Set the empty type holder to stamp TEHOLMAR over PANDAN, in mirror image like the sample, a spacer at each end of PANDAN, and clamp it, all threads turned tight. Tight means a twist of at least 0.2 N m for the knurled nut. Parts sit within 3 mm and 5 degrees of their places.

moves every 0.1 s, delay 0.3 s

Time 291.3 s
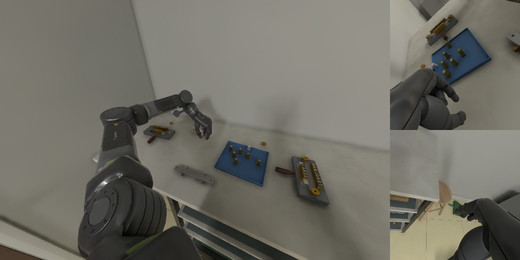C535 R613568189500600500583500556096t515488623i521606624m504606625r487607622l472604602e579571118 L511609386501600499417502555009t515470624i515436626m506456574r490459566l478461560e437555351 E556532

L557499474501535500500
L557499473501535500500e576494504
L556500473500535500500e577496496
L550503476501532500500e572500491
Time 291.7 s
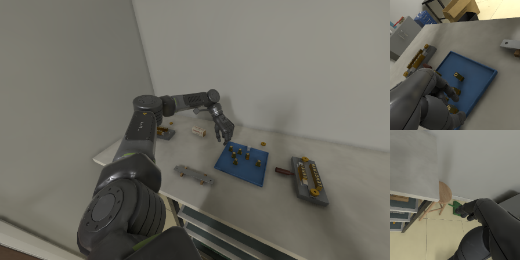C535 R613568189500600500583500556096t515488623i521606624m504606625r487607622l472604602e579571118 L533609375500600499452501588009t515470624i515436626m506456574r490459566l478461560e462551357 E556532

L544505480501528500500
L530507486501519500500
L517504491500511499500
L506502496500505499500
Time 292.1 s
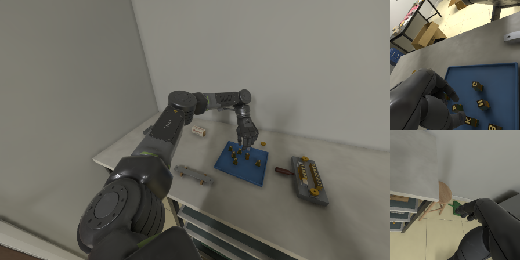C535 R613568189500600500583500556096t515488623i521606624m504606625r487607622l472604602e579570118 L554611365499600500498500600009t515470624i515436626m506456574r490459566l478461560e490551354 E556532

L501501499
hold
L499499500500500500500
L499499500
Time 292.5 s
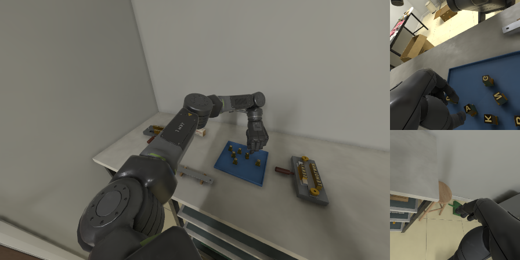C535 R613568189500600500583500556096t515488623i521606624m504606625r487607622l472604602e579570118 L558612363500600500505500600009t515470624i515436626m506456574r490459566l478461560e498552351 E556532

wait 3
L497499501
L496499501
L497499501
hold
hold
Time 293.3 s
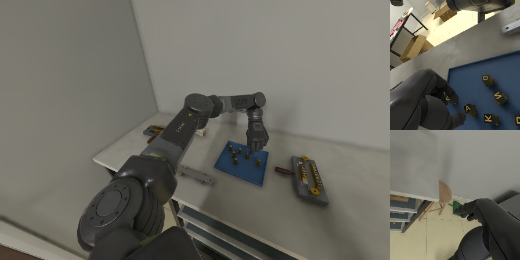C535 R613568189500600500583500556096t515488623i521606624m504606625r487607622l472604602e579571118 L557612363500600500505500600009t515470624i515436626m506456574r490459566l478461560e497552352 E556532

hold
L498504500
L497510501
L496515501
L497515501
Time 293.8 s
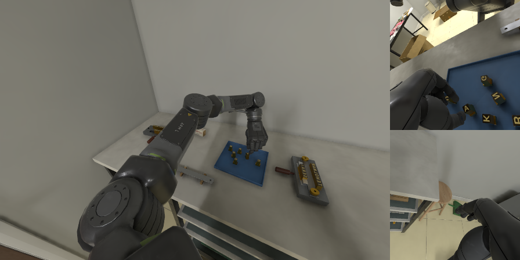C535 R613568189500600500583500556096t515488623i521606624m504606625r487607622l472604602e579571118 L557612363500600500505500600009t515470624i515436626m506456574r490459566l478461560e497552352 E556532

L498512500
L499507500
L499503500
hold
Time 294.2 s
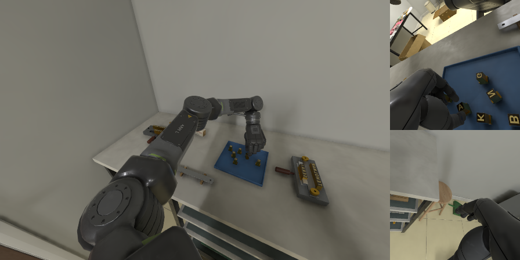C535 R613568189500600500583500556096t515488623i521606624m504606625r487607622l472604602e579571118 L556618364500600500505500600009t515470624i515436626m506456574r490459566l478461560e497555352 E556532

hold
Lt499497500i500504500
Lt500495500i501506500
Lt500495500i501506500
Lt500495500i501506500
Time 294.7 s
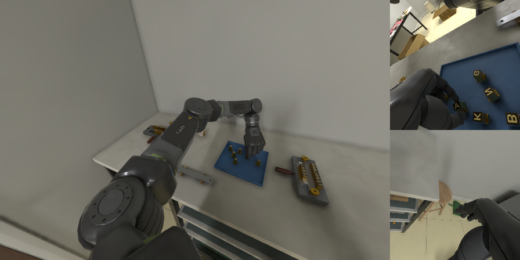C535 R613568189500600500583500556096t515488623i521606624m504606625r487607622l472604602e579571118 L556619364500600500505500600009t515470624i515436626m506456574r490459566l478461560e497556352 E556532

Lt500497499i500504499
Lt501492497i501509496m500500499r500500499l501500499
Lt501487495i502514494m500500497r500500497l501500497
Lt501485495
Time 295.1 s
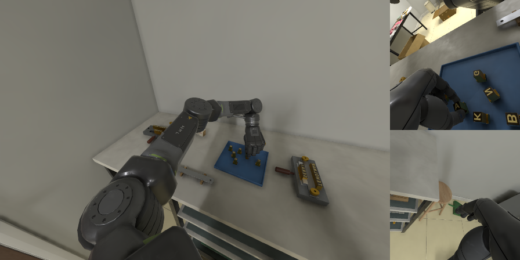C535 R613568189500600500583500556096t515488623i521606624m504606625r487607622l472604602e579571118 L556619364500600500505500600003t515467625i516441627m506456574r490459566l478461560e497556352 E556532

L499498500m500500497r500500497l501500497
L499494500m500500497r500500497l501499498
L499488500m500500497l501499498
L499479500500499500500t502486495m500500497r500500497l500500498e498487500
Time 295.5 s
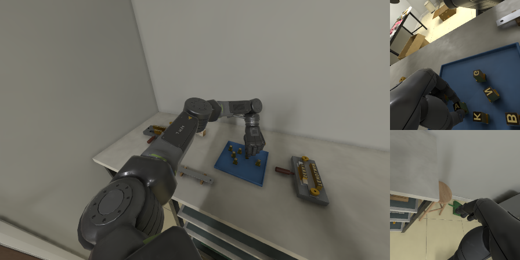C535 R613568189500600500583500556096t515488623i521606624m504606625r487607622l472604602e579570118 L556619364500600500505500600002t515466624i516442625m506456571r490459563l479461557e497556352 E556532

L497472500
L490471504500495500500m500500497r500499497l500500498
L481475508500489500500
L466485516499480500500
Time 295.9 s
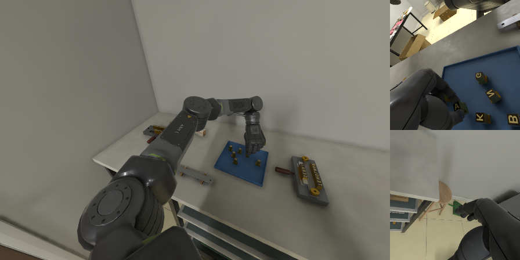C535 R613568189500600500583500556096t515488623i521606624m504606625r487607622l472604602e579570118 L556612364500600500504500600002t515466624i516442625m506456568r490460559l479460554e495552352 E556532

L454493521498473500500t502486496m500500497r500499498l500499498e437495510
L444498526498467500500e426498507
L441499527498465499500e422502501
L439499527498464499500e422508495
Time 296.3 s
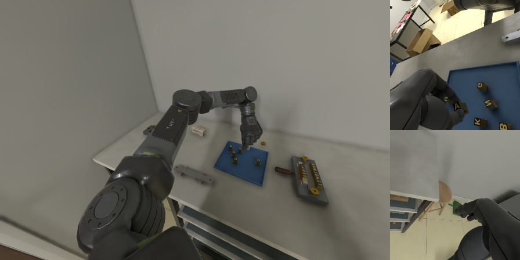C535 R613568189500600500583500556096t515488623i521606624m504606625r487607622l472604602e579571118 L544606369500600499481501598002t515466624i516442625m507456565r490458557l479460552e479549356 E555532

L439499527498464499500
L440499527499464499500
L440499527499463499500
L440498527499463499500
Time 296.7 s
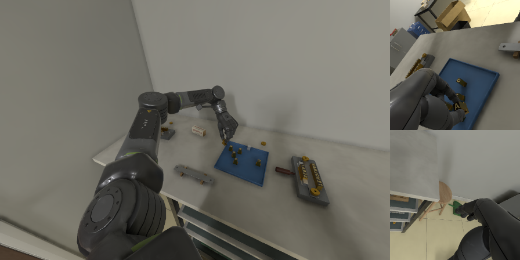C535 R613568189500600500583500556096t515488623i521606624m504606625r487607622l472604602e579571118 L524606379502600497442504581002t515466624i516442625m507456563r490458556l478459551e450551355 E556532

L440499527499464499500
L440500527500464499500
L440499527500464499500e461526470
L441499527500464498500
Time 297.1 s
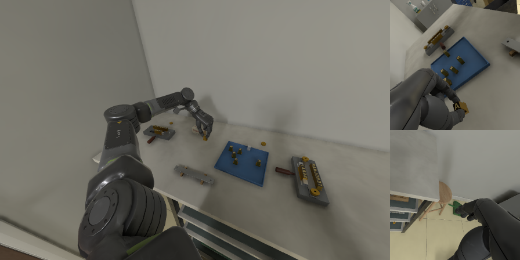C535 R613568189500600500583500556096t515488623i521606624m504606625r487607622l472604602e579571118 L498606391506600497407506537002t515466624i516442625m507456563r490458556l478459551e426559346 E556532

L442499527500464498500
L440499527501463499500
L441499527501463499500
L442499526501464499500e483509479
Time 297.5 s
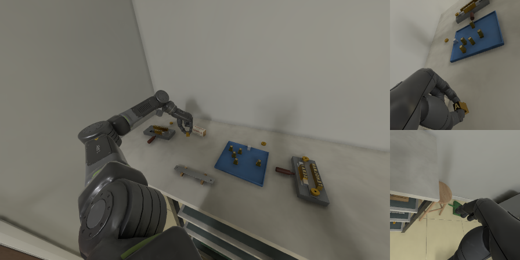C535 R613568189500600500583500556096t515488623i521606624m504606625r487607622l472604602e580571118 L477606401509600500401509495002t515466624i516442625m507456563r490458556l478459551e412568334 E556532

L442499527501464500500e487508482
L442499527502464500500
L443500527502464500500
L448502524502467500500
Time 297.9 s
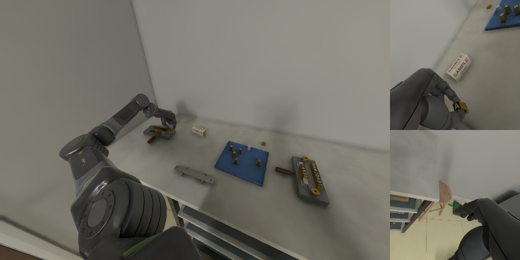C535 R613568189500600500583500556096t515488623i521606624m504606625r487607622l472604602e580571118 L454606412510599505415511448002t515466624i516442625m507456563r490458556l478459551e405573326 E556532

L457504520501473500500
L472504514501481500500
L484503509501489501500
L494501504501495501500
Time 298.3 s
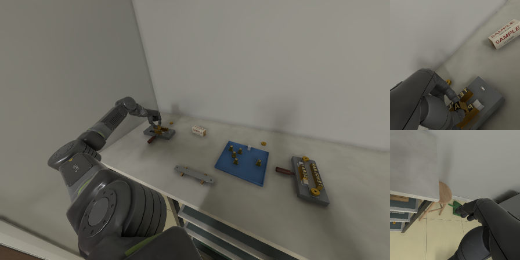C535 R613568189500600500583500556096t515488623i521606624m504606625r487607622l472604602e580570118 L432606422507599511448513415002t515466624i516442625m507456563r490458556l478459551e402572322 E556532

hold
L502499500
hold
hold
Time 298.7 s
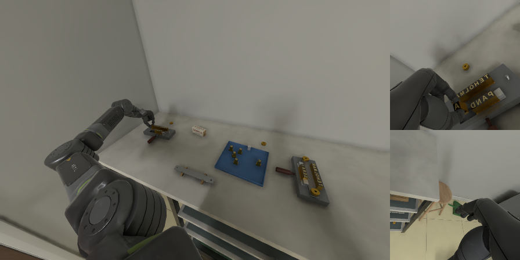C535 R613568189500600500583500556096t515488623i521606624m504606625r487607622l472604602e580570118 L425608425506599513461514409002t515466624i516442625m507456563r490458556l478459551e402572322 E556532

hold
hold
L504498500
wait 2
L502499499
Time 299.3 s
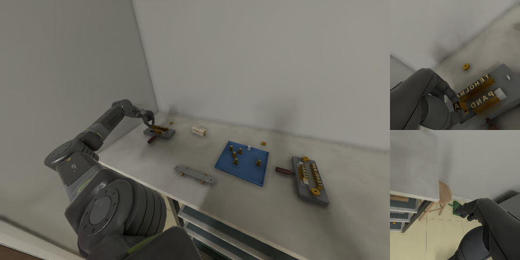C535 R613568189500600500583500556096t515488623i521606624m504606625r487607622l472604602e580570118 L425608425506599513461514409002t515466624i516442625m507456563r490458556l478459551e402572322 E556532

hold
hold
L501499500
L501501500500499500500
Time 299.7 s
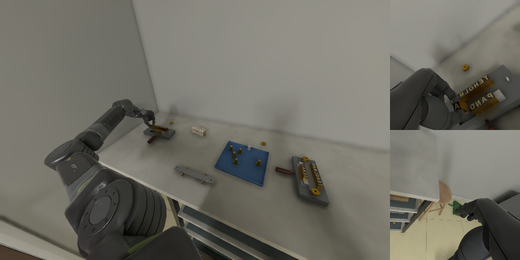C535 R613568189500600500583500556096t515488623i521606624m504606625r487607622l472604602e580570118 L426608425505599513461514409002t515466624i516442625m507456563r490458556l478459551e402571322 E556532

L501503500500497499500
L501505500500497499500
L501505499500497499500
L502505499
L502505499
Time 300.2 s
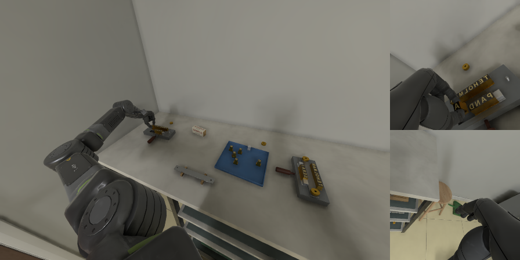C535 R613568189500600500583500556096t515488623i521606624m504606625r487607622l472604602e580570118 L426609425506599513463514408002t515466624i516442625m507456563r490458556l478459551e402572321 E556532

L502505500
L502505500
L501505500
L501504500e501506499
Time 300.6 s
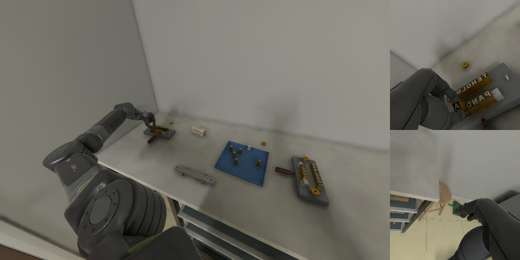C535 R613568189500600500583500556096t515488623i521606624m504606625r487607622l472604602e580570118 L426612425506599513465514407002t515466624i516442625m507456563r490458556l478459551e401572321 E556532

L501504499e500504499
L501502498e499502498
L501501497500500501500e498499498
L501500499497500502500e502498504
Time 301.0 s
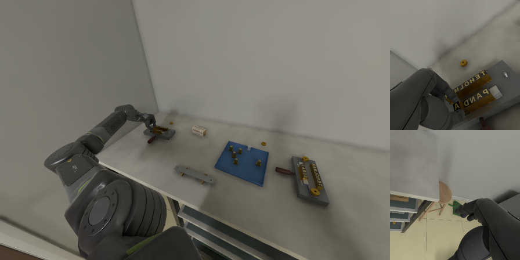C535 R613568189500600500583500556096t515488623i521606624m504606625r487607622l472604602e580571118 L426614425507599513465515407002t515466624i516442625m507456563r490458556l478459551e402574321 E556532

L502502501495500503500
L504503503492500503500
L504504503492500503500
L504503502493500503500
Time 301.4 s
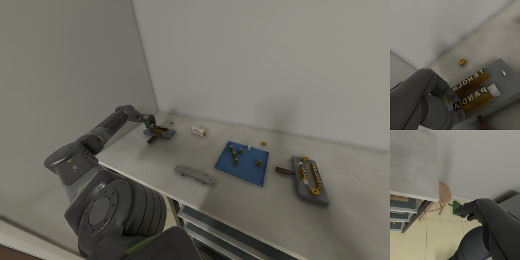C535 R613568189500600500583500556096t515488623i521606624m504606625r487607622l472604602e580570118 L426615425505599510465511407002t515466624i516442625m507456563r490458556l478459551e402573322 E556532

L503502501496500502500
L502501500498500501500
hold
L502499500
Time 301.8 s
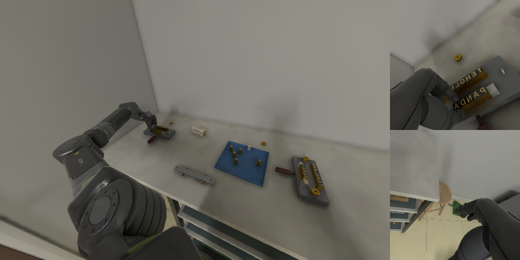C535 R613568189500600500583500556096t515488623i521606624m504606625r487607622l472604602e580570118 L426617425501600501464501407002t515465624i516442625m507456563r490458556l478459551e405570326 E556532

hold
Lt502488496i502512496m500499499r500499500l500499500
Lt501494498i501506498m500499500
L502500499t500501500i500499500m500501500r500501500l500501500
Lm500501501r500501500l500501500
Lt500501500i500498500
Lt501502500i500498500
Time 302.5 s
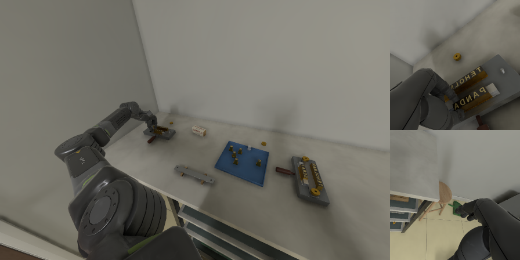C535 R613568189500600500583500556096t515488623i521606624m504606625r487607622l472604602e580571118 L427617426501600500464501407003t514466624i516441625m507455563r490457556l478458551e406570327 E556532

L501499500t501503500i500497500
hold
Li499498500m500502503r500501502l500500503
Lm500501507r500501506l501501503
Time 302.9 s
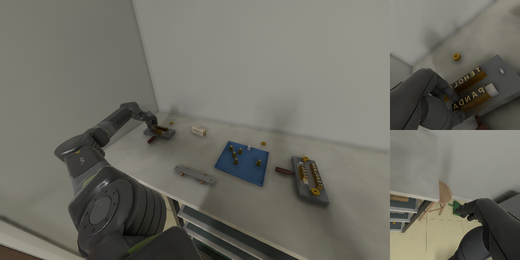C535 R613568189500600500583500556096t515488623i521606624m504606625r487607622l472604602e580570118 L427617425501600500464501407007t515469624i516438626m507456564r490458556l478459551e405570327 E556532

Lm500499505r500501505l501501506
Lm500500504
L501498500r500500502l501501504
L501495500m499500502r500500502
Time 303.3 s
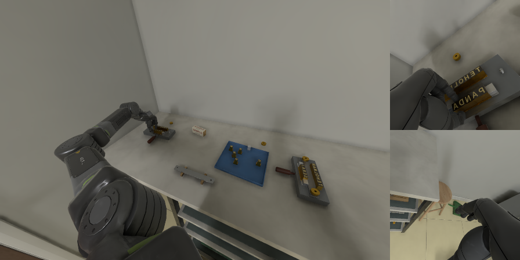C535 R613568189500600500583500556096t515488623i521606624m504606625r487607622l472604602e580570118 L427617425501600500464501407009t515470624i515436626m507457569r490460561l478460555e405570327 E556532

L501491500m499500502l500500502
L503485499m500500502r500500502
L505480498500501500500m500500502r500500502
L513482494500504500500m500500502r500500502
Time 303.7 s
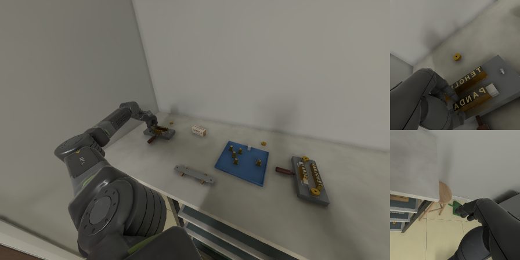C535 R613568189500600500583500556096t515488623i521606624m504606625r487607622l472604602e580570118 L426616425501600500464501407009t515470624i515436626m506457571r490460563l479461559e405570327 E556532

L524487489500507501500m500499502
L537494483500511501500
L547497478500514500500
L553499475500516500500e498505496
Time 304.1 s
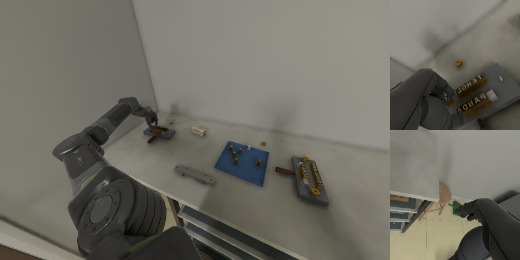C535 R613568189500600500583500556096t515488623i521606624m504606625r487607622l472604602e580570118 L431610423501600501460501408009t515470624i515436626m506457573r490460565l478461559e405569326 E556532

L555499473499516500500
L556499473499517500500
L557500473499517500500
L557500473500518500500
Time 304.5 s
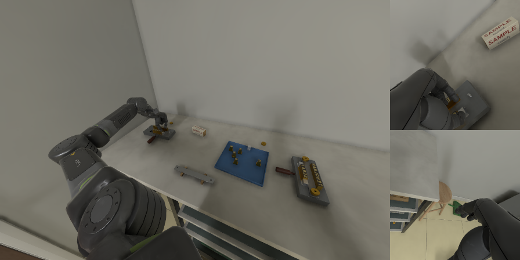C535 R613568189500600500583500556096t515488623i521606624m504606625r487607622l472604602e580570118 L450609414500600501442501418009t515470624i515436626m506457574r490460566l478461559e404570325 E556532

L557500473500517499500e508498510
L556499473500517499500e510499512
L556499473500517500500e513497515
L556499473499517500500
